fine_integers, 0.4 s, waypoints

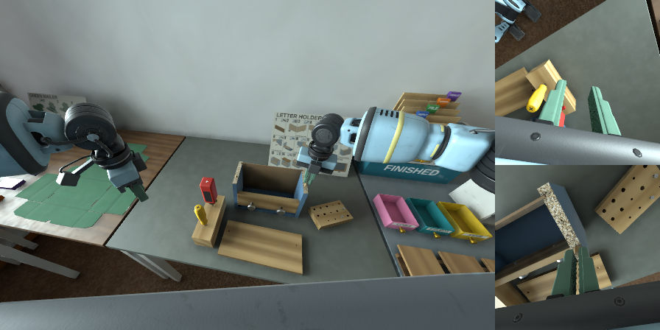R 496 -242 970, 0 0 -100, -44 -90 0, 6. L 412 277 1048, 0 0 -100, 82 58 0, 30. Base. Head -3 45. Camera 123 -4 1424, 71 -4 -70, -5 -100 0
49623,-24165,97018,-30612,7025,-43,561,41166,27684,104846,-14416,-27875,-21,3049,0,0,0,-519,7782

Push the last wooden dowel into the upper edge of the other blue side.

49619,-24168,96776,-30604,7013,-44,0,41166,27679,104831,-14417,-27872,-20,3049,2,4,0,-516,7782
